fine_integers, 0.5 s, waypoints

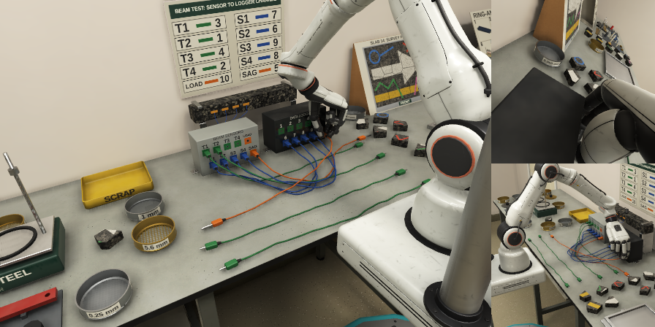R 624 -128 44, 3 0 -100, -10 -99 0, 6, tips 20 53 176, 33 81 179, 8 79 179, -14 58 84, -30 58 76. Base. Camera -234 552 539, 80 -34 -49, -44 -90 -9
62393,-12752,4412,31366,-1618,508,626,1972,5258,17601,3349,8145,17896,775,7882,17851,-1371,5770,8356,-3040,5786,7555,0,0,0

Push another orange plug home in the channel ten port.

63728,-12527,4586,31406,-1525,628,0,2437,8130,16484,3071,6452,17232,736,6391,17084,-1463,6036,7984,-3075,5965,7238,7,4,2
